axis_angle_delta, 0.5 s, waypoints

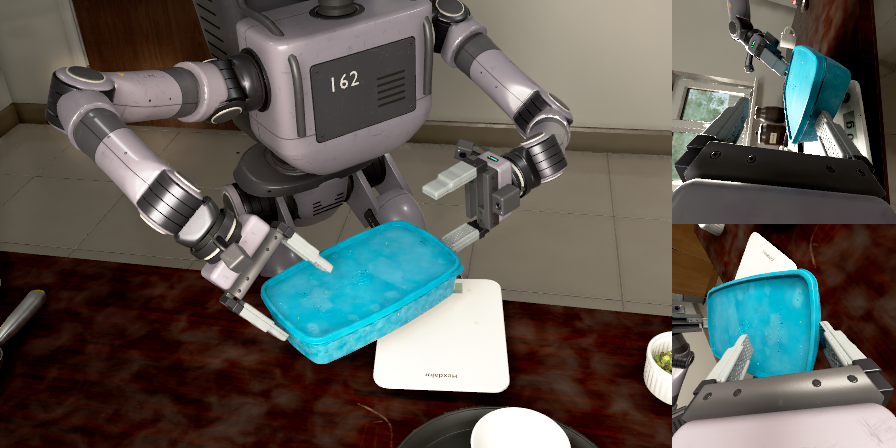R 534 -360 95, 33 57 -75, 23 -82 -52, 94. L 537 -137 127, 8 -99 -10, -1 10 -100, 94. Camera 1223 -669 705, -73 40 -55, 52 85 -7

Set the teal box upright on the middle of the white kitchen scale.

right position: 6.6 5.5 0.1; rotation: 0.49 -0.13 0.86 2.5; gripper: 9.4
left position: 5.9 4.4 0.1; rotation: -0.65 -0.06 0.76 2.0
